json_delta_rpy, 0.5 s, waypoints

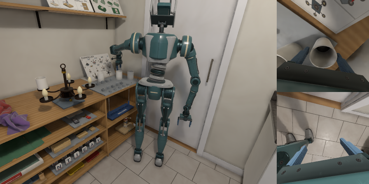R 83 -329 482, 0 0 -100, 0 -100 0, 110. L 491 530 892, 0 0 -100, 100 -6 0, 88. Base. Camera -1307 -99 1421, 90 18 -41, 21 -98 5

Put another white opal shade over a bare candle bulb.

{"right": {"position": {"x": -0.5, "y": -0.3, "z": 0.1}}, "left": {"position": {"x": -0.2, "y": 0.3, "z": 0.3}, "rotation": {"roll": -0.3, "pitch": 0.3, "yaw": 0.4}, "grip": 0.60}, "base": {"forward": -0.2, "left": 0.1, "turn_left": 0.0}}
